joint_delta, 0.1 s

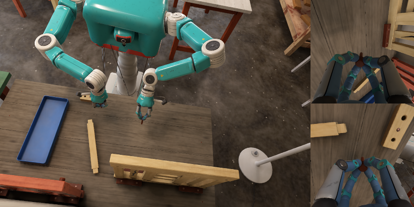R joints 86 22 -66 76 82 -94 -85, 497 -18 98, 1 0 -100, -91 42 -1, 12, tips 0 -11 123, 13 0 123, 0 14 123, -12 0 123. L joints 105 62 -104 118 60 -60 -44, 533 210 132, 57 1 -82, 57 71 41, 10, tips 0 11 122, 18 0 123, 0 -13 122, -8 0 122. Torso joints 332. Base. Camera 946 227 1026, -49 3 -87, -18 97 14

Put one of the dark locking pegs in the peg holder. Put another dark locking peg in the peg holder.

R500500500502500500501488t500515491i477500486m501476485r522500486 L500500500502499499502490t500487492i475500485m502522486r515500491 B480505446
